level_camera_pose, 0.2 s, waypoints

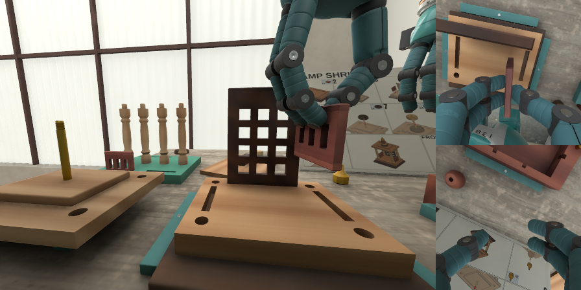R 357 -34 269, 0 100 0, -94 0 -35, 45, tips 0 -32 145, 12 30 146, -12 30 146. L 95 -12 149, -5 100 1, 100 5 2, 1, tips 0 9 145, 12 -9 146, -12 -9 147. Base. Camera 117, 0 14 99, 100 0 0
R589491317500600500406500465045t500500500i500500500m500500500 L524497287495600501600505502001t500500500i500500500m500500500 B500500500

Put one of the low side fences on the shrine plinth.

L529502289496600501599505490000t500472482i500524487m500524487
